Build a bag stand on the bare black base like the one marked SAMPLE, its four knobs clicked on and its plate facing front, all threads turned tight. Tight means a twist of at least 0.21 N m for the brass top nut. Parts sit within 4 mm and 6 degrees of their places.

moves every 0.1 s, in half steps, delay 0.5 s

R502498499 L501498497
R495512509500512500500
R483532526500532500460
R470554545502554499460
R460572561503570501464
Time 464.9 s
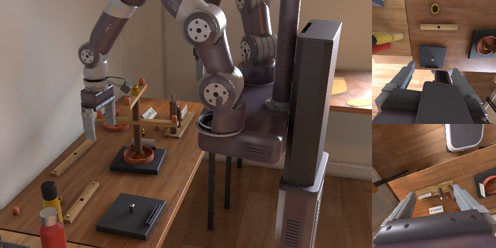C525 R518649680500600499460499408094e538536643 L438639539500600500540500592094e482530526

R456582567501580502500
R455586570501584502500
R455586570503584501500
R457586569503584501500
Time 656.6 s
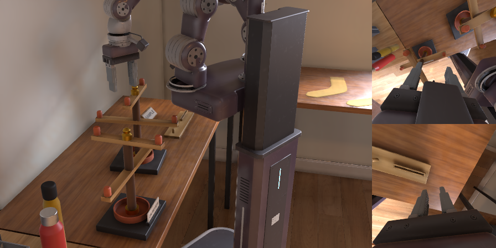C525 R506688733500600500478500597030e527570706 L453614560500600498575501566060e501519591

hold
hold
hold
hold
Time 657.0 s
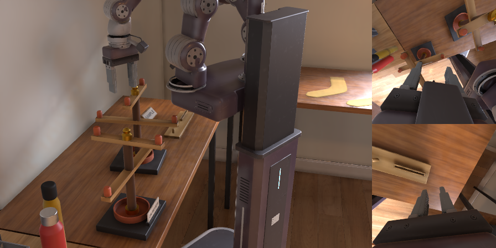C525 R506688732500600500478500597030e527570706 L452615562500600499575500566060e501519591

hold
hold
hold
hold
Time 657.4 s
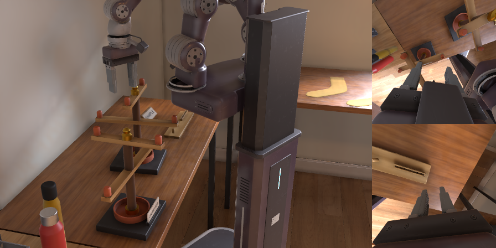C525 R506688732500600500478500597030e527570706 L452615562500600499575500566060e501519591

hold
hold
hold
hold
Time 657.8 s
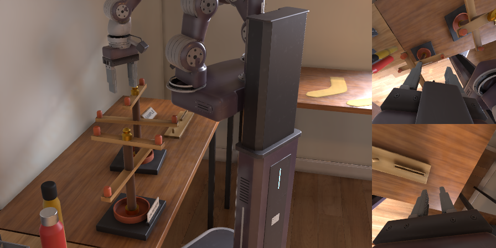C525 R506688732500600500478500597030e527570706 L452615562500600499575500566060e501519591

done
